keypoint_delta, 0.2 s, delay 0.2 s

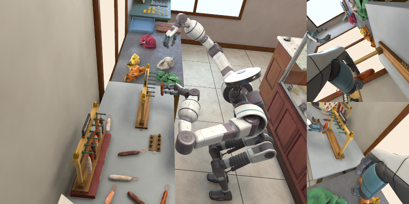R 225 988 2062, -1 100 0, -80 -1 -59, 37, tips 22 29 153, 30 87 155, 6 86 154. L 172 1136 1581, -99 12 0, 0 1 -100, 6, tips 21 -41 153, 23 -78 154, 9 -56 79. Base. Camera 1332, 5 62 78, 100 -8 0

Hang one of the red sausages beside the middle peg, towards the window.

R500500500t500500500i500500500m500500500 L472524516498471520500471508t501490497i501510497m500501501 B500500500
